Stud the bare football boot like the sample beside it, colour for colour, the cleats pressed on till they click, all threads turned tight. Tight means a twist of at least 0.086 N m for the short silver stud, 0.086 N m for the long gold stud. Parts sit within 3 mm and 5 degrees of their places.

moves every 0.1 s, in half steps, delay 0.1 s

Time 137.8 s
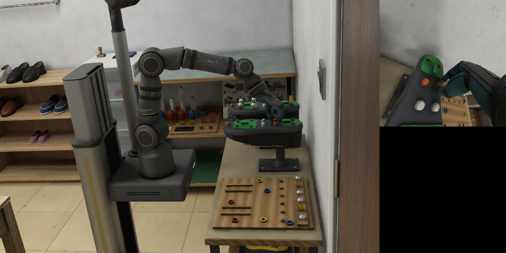C523 R558654610500600500583500444003t514528605i513550605m505538553e457592624

Rt500498500i501502500
Rt500498500i501502500
Rt500497500i500503500
Ri500502500
Rt500497500i500499500
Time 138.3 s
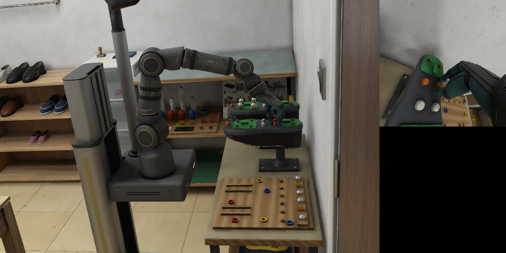C523 R558654610500600500583500444008t514525605i514553605m505538553e457592624

R500498500i500499500
R500494500
R503486499
R504480498t498504500i499499500m500498510
R504482498t499506500i500496500
R504488498t499506500i500496500
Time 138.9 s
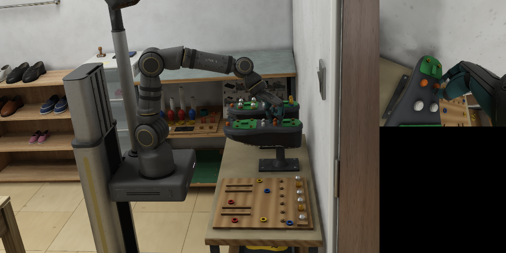C523 R558651610500600500583500444007t513525605i513552605m505536557e457592624

Rt500506500i500496500
Rt500505500i500496500
Rt500505499i500496500
R501502498t500506500i501495500
R500508500i501495500
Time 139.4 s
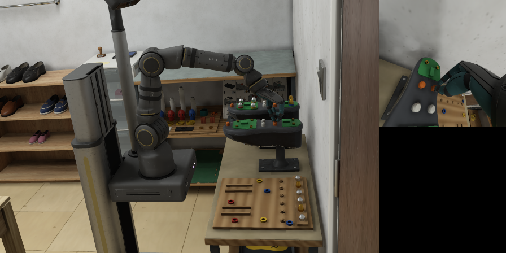C523 R558650610500600500583500444000t513533605i514546605m505536562e457592624

R500514500t500502499i501497499
R498518499t500508497i501492497m500500498
R498522499
R498526499m500500497
R500530500
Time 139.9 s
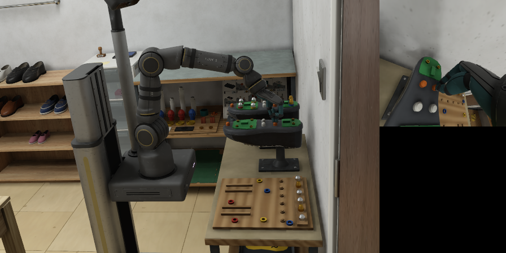C523 R558651611501600500583499444000t512535604i514543605m505536561e457592624

Rm500500498
hold
R499530497
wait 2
R501532496
R502532497
R501534498
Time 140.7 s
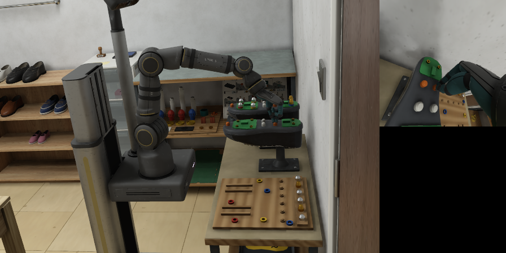C523 R558651611502600500583498444000t512535604i514542605m505536559e457592624

R500534500
R497534501
R496534499
R496534495
hold
R499534494
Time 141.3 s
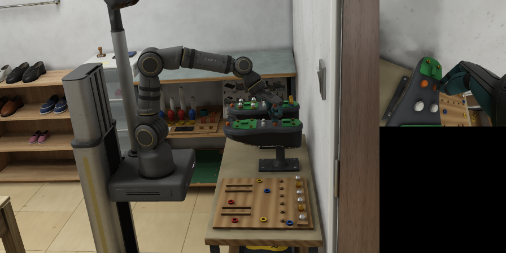C523 R558652611502600500583498444000t512535604i514543605m505536559e457592624

R499534497
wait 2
R502536497
hold
R503538499
R502538501
R497538501
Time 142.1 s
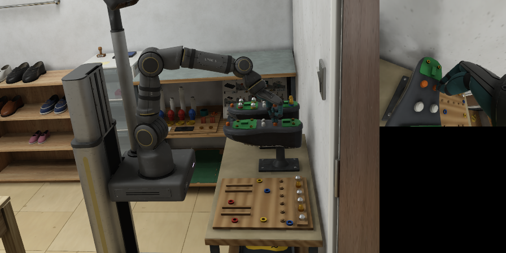C523 R558652611502600500583498444000t511535604i514543605m505536559e458592624

R496536499
R496536495
R497536493
R499536494
R499536497
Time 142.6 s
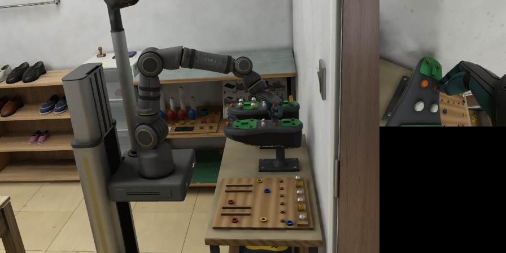C523 R558652611502600500583498444000t512535604i514543605m505536559e457592624

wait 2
R502538497
R503540495
R503540499
R501540503
R497540501
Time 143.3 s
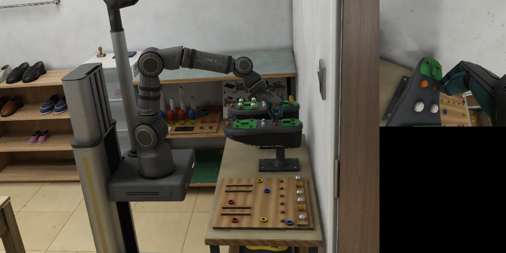C523 R558652611502600500583498444000t511535604i514543605m505536559e458592624

R494538498
R496538495
R497538493
R499538494
R501538496
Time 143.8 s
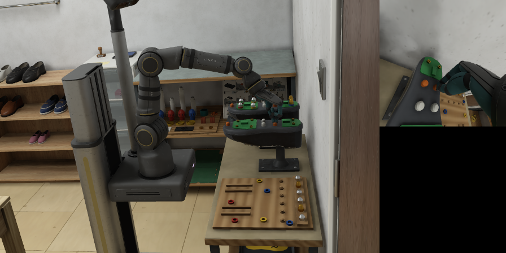C523 R558652611502600500583498444000t511536604i514543605m505536559e457592624

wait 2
R499522497
R499506497
R499490497
R499476497
R498474499t502509498i501492497m500501499
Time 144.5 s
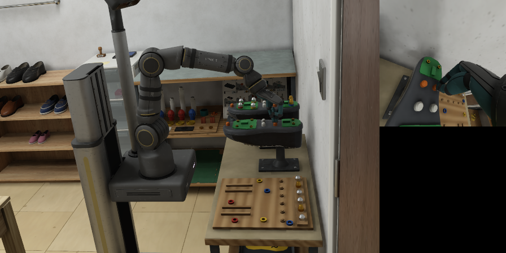C523 R558650611500600500583500444000t511535604i514543605m505536559e457593624

Rt502510497
Rt502509498i501493498
Rt502502499i500501500m500500501
Rm500499503
Rt503511497i502491497m500499502
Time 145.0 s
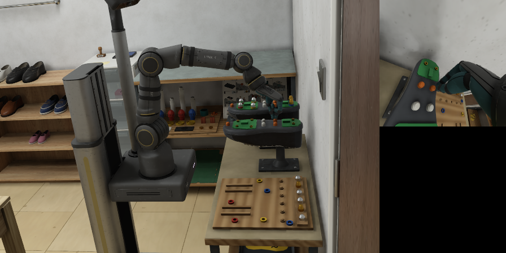C523 R558648611500600500583500444000t511535605i514544606m505537559e456592624

Rt503515495i503485494m500499500
Rt502509497i501493498m500500499
Rt501490502i499512502m500501500
Rt501474503i498533502m500501502
Rt500463501i499543498m500500503
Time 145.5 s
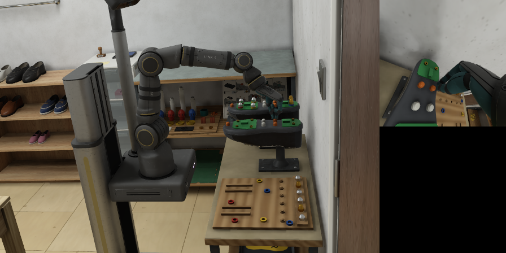C523 R558648611500600500583500444002t512529606i513552607m505537560e456592624

Rt501461497
Rt501473496
Rt501484496i500509497
Ri500504499
Ri500502500
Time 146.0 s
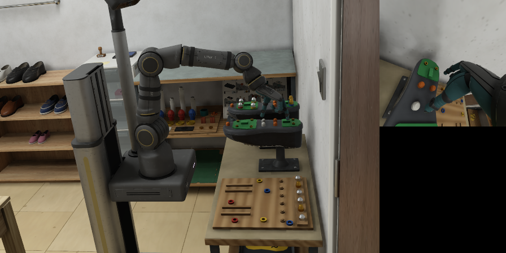C523 R558648611500600500583500444059t513490603i513589603m505536562e456592624

Rt500499500
hold
R499496497t500508501i500492501
R497482493t500512498i500488497
R491468485t500515492i500489495
R472466463500494500500t500513488i500489488
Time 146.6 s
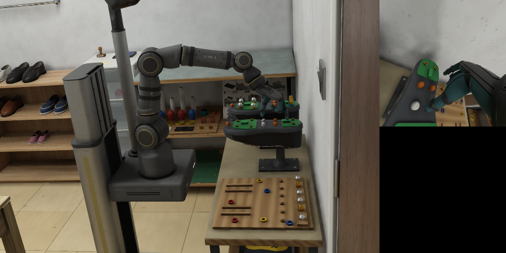C523 R557646610500600500583500444047t512498603i513579604m505536562e456592624

R452480442500488500500t500510488i500489489
R436506422500484500500t501511493i501489492
R430532416500482500500t501511497i501490497
R431552415500482500500t501507499i501496499
R434562419500480500500t500502499i500497499
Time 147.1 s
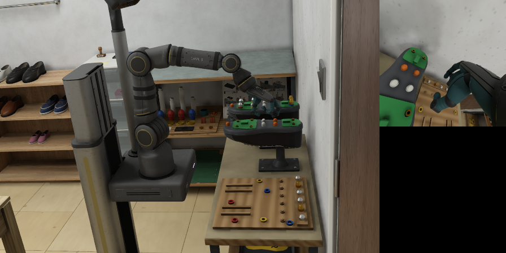C523 R546646596501600500588499453022t513515591i514563592m505536562e445592627

R435568420500480500500i500498500
R434570421500480500500t500501500i500497501
R436572422498482499500i500497501
R436572422498482499500i500499500
R436572422498480499500t501503499i501495498
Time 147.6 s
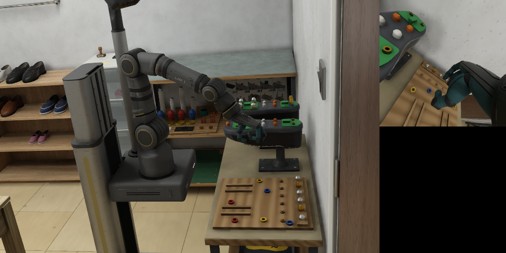C523 R531662578502600500594498466018t513518591i514560592m505536562e442592625

R436572422499480502500t500502500i500500499
R437572421497480501500t500502499i500497499
R439574425498482499500t500500501i500502501
R449572436498484499500
R461568450498488499500
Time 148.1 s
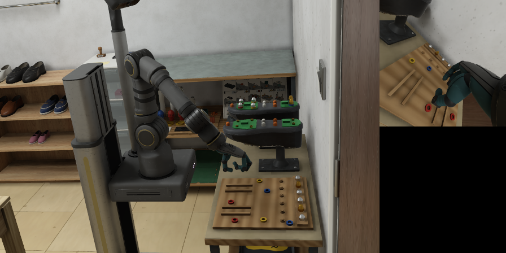C523 R516678561502600500598498480014t514520590i514558591m505536562e452592617

R477556469
R489542483t500500499
R497524493
hold
hold
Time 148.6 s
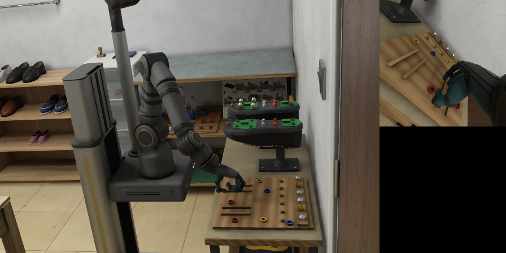C523 R512688556503600500599497484015t514520590i514559592m505536562e460594613

hold
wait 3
R500510500
R500522500
R500532500
R502534501
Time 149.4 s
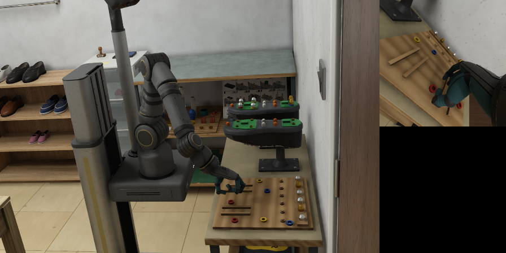C523 R512691556502600500599498484015t514520590i514559592m505536562e462594612

R502532501
R500526500
R500520500
R500514500
hold
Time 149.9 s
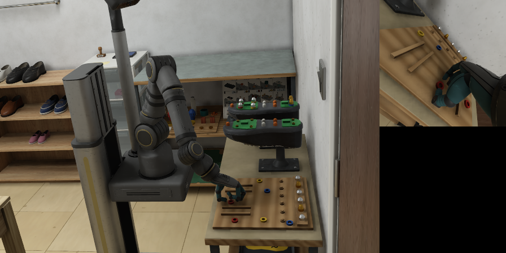C523 R512697556502600500599498484015t514520590i514559592m505536562e466596610

hold
hold
Rt500504500i500495500
hold
R501502498
Rt501503500i501495500
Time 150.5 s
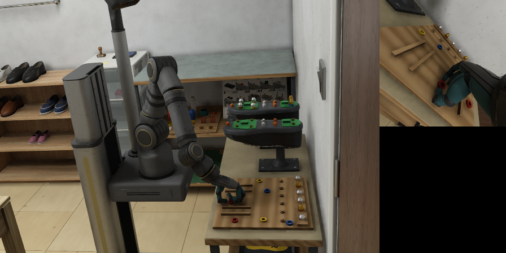C523 R512697556502600500599498484011t514523590i514556592m505536562e466596610

Ri501495500
hold
Rt500498500i500499500
Rt500501499i500498499m500500499
Rt500502499i500497499m500500497
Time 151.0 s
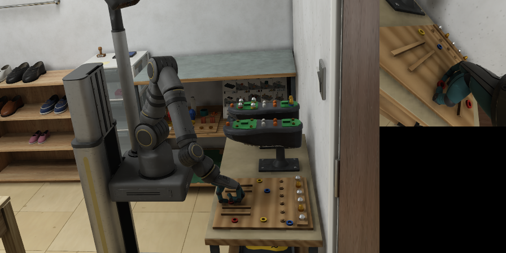C523 R512697556503600500599497484008t515523590i515553591m505536562e466596609

Rt500504499i500496499
Rm500500497
Rm500500497
Rt500503499
Ri500496499m500500497
Ri501496499
hold
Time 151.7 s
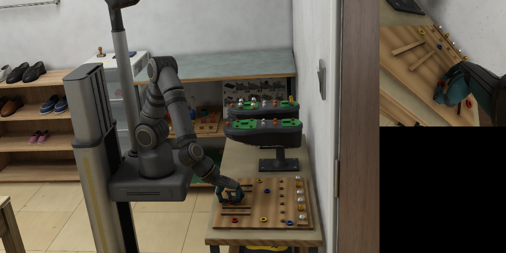C523 R512698556502600500599498484006t514525590i515552591m505536556e466596609

hold
R500498500t500503499m500501499
R501490503
R501474506
R504456512
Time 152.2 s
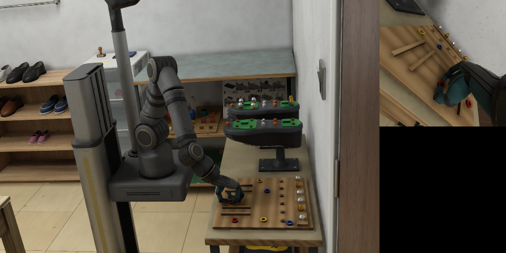C523 R512697556502600500599498484007t514525590i515552592m505537555e465596611

R508438532500502500500
R513426554500504500500
R517420573500506500500
R519418584500508500500
R520418590500508500500
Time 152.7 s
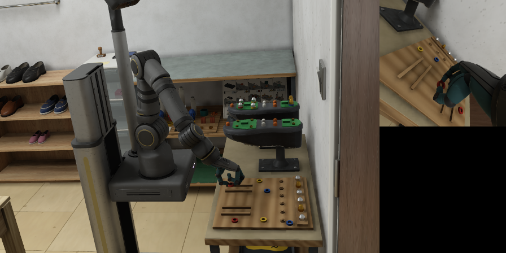C523 R514682567502600499598498481007t514525590i515552592m505537555e444592621

R520420590500508500500e421510563
R520420590502508501500
R520422590502508501500
R521422592502508501500
R521426595502508501500
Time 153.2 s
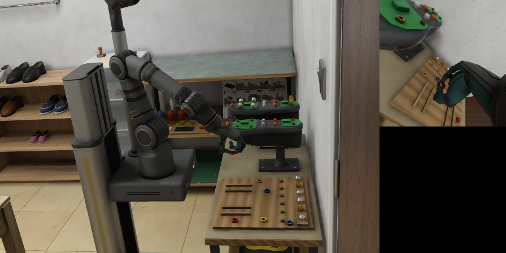C523 R519664587503600499597497476007t514525590i515552592m505537555e429595635

R522430598502508501500
R523438603502508501500
R524452609502508501500
R525472612503508499500
R524496602
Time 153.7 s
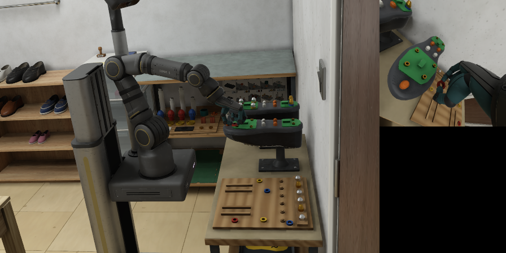C523 R523650608502600499595498470007t514525590i515552592m505537555e424599643

R521516585501504498500e496506509
R513528556
R508530532
R505522510
hold
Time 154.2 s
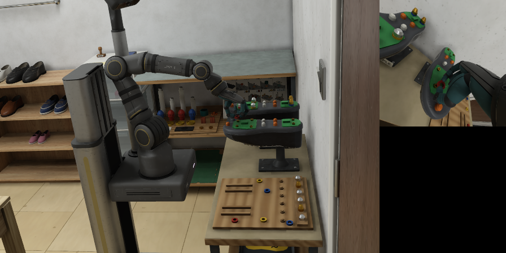C523 R527653626502600499594497467007t514525590i515552592m505537555e424600647

hold
hold
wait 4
R501502496
R501504496
R499506497
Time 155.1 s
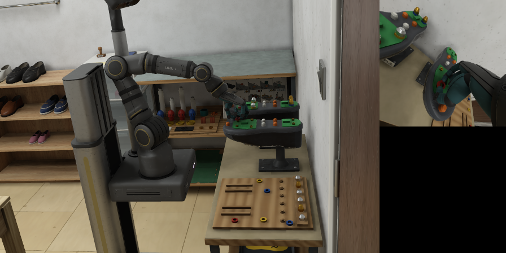C523 R527654626502600499594497467007t514525590i515552592m505537555e424600646

R501506498
R504504498
R502502497
hold
R498500499
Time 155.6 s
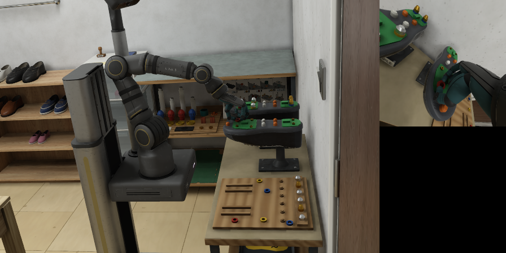C523 R527655625503600499594497467007t514525590i515551592m505537555e424600646

R497502501
R500502500t501503499i500496498
R503502499
hold
hold
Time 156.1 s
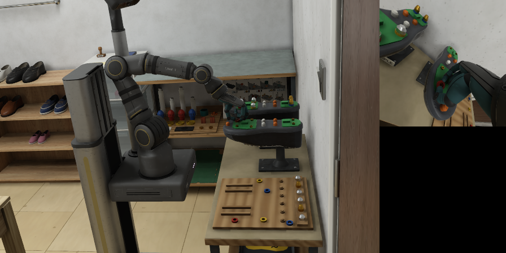C523 R527656626502600499594497467007t515525591i515551592m505537555e424600646

R501502498
hold
hold
hold
hold
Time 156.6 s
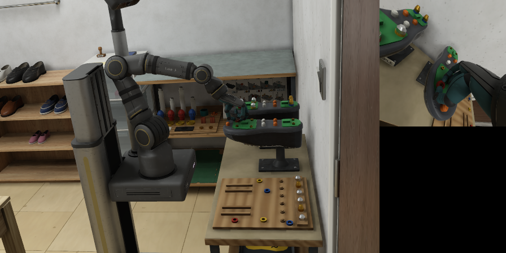C523 R527656626502600499594497467007t515525590i515551592m505537555e424600646

R501504498
Rt500502499i500497499
Rt500501500i500499500
Rt500499500i500501500
Rt500498500
Rt500497500i500502499
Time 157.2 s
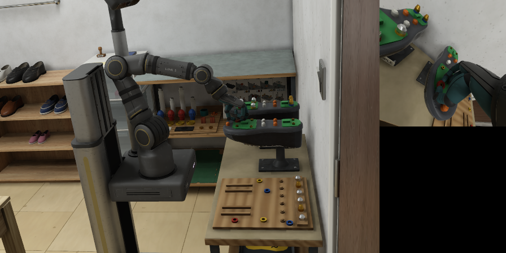C523 R527656626502600499594497467007t515525590i515552592m505537555e424600646

Rt500497501i500503500
Rt499496501i499504500
Rt499499500i499504500m500500502
Rm500499504
Rm500500505
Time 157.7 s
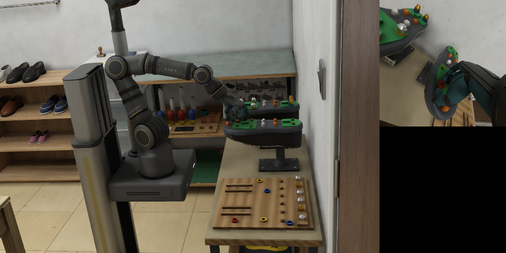C523 R527656626502600499594497467014t514520591i514557592m505537555e424600646

Rm500500505
Rm500500504
R502496497
R501482491
R498466477m500500501
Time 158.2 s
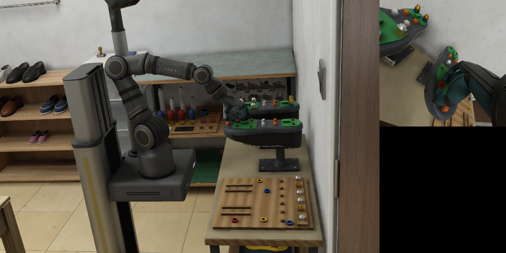C523 R527656625502600499594497467013t514521590i514558591m505537562e424600646

R493464448502498501500
R488472416500496500500t500498500i500501500
R486494390500494500500
R483514379500494500500i500501500
R483530376499494502500
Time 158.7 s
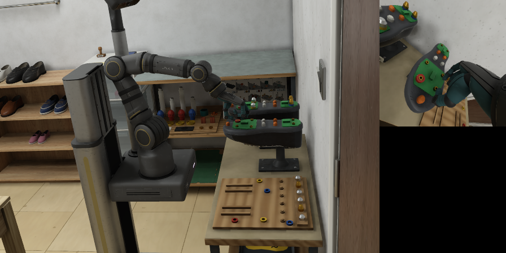C523 R525651610503600500595497470015t514520590i514559592m505537562e425598641

R483540376499494502500
R482546378499494502500
R482550378500494500500
R483550379498494499500
R483550379498494499500
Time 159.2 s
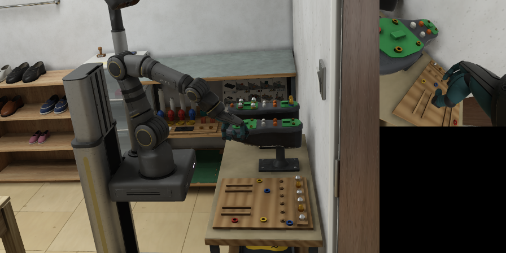C523 R520660582502600501597498475016t514519590i514559592m505537562e433593629

R483550379497494501500
R482552381497494501500
R482552381497494501500
R482550381497494501500
R483550379498494499500
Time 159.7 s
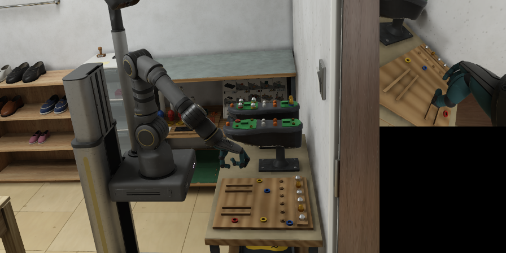C523 R516672556502600500598498479016t514519590i514559592m505537562e454592616

R484552382498494499500e603538422
R487556396498494499500e581544419
R488560416
R492554447500496500500
R495542471
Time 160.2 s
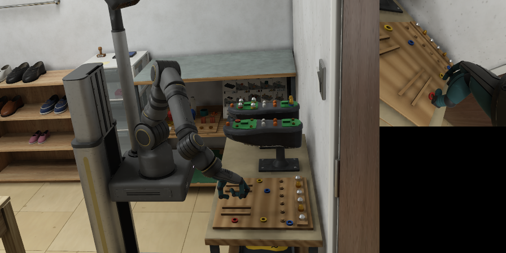C523 R513684532502600500599498483016t514519590i514559592m505537562e472601600

R499524490
R499512497
R502504501
hold
hold
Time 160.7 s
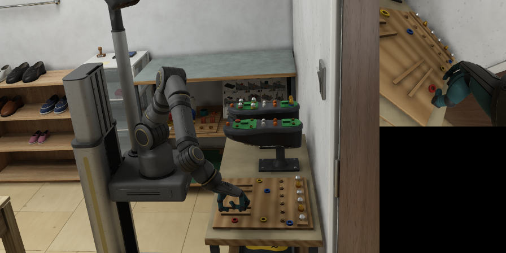C523 R513689530502600500599498484016t514519590i514559592m505537562e473603598

hold
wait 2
R500510500
R500520500
R501530498
R501532498
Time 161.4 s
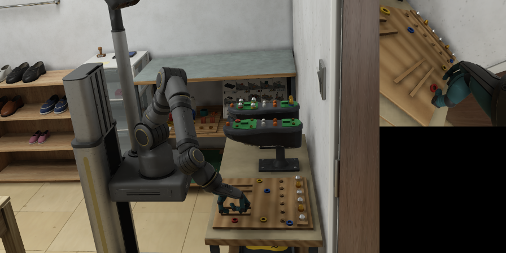C523 R513691530502600500599498484016t514519590i514559592m505537562e474604597

R500532500
R500526500
R502518501
R500512500
R500508500
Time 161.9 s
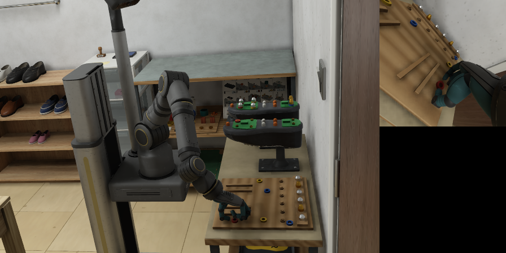C523 R513697530502600500599498484016t514519590i514559592m505537562e475606595

hold
hold
Rt500503500i500497500
Rt500505500i500495500
hold
Ri501495500
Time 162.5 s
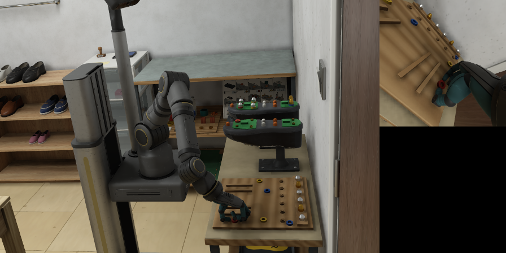C523 R513697530502600500599498484011t514523590i514555591m505537562e476606594

Ri501495500
Rt501502500i501495500
Rt501500500i500499500
Rt500500499i500499499m500500499
Rt500502498i500497498m500500497
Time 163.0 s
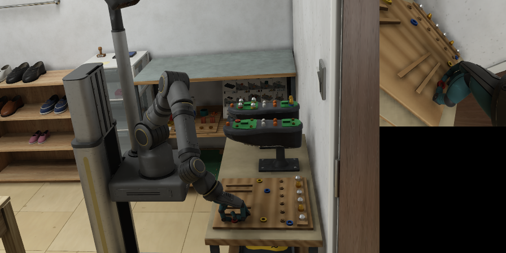C523 R513697530502600500599498484008t515524590i515552592m505537562e476606594

Rt500502499
Rt500504499i500496499m500500497
Rm500500497
hold
Ri501496499m500500497
